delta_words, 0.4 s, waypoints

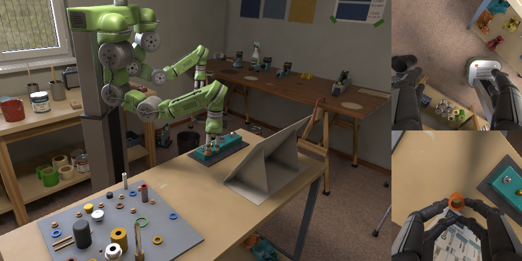R 87 602 1055, 0 100 -1, 9 1 100, 24, tips 19 -20 147, 18 20 147, -18 9 143, -18 -7 143. L 41 584 1741, 0 100 0, -17 0 -99, 126, tips 18 74 147, 18 -74 147, -18 -74 147, -18 74 147. Base. Camera 751, 1 44 90, 100 -2 0

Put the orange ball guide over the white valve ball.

R right 82 down 4 away 125 tipaway 0 close 15t500509497i500486496m500500500r500500500 L right 0 tipaway 0 B500500500
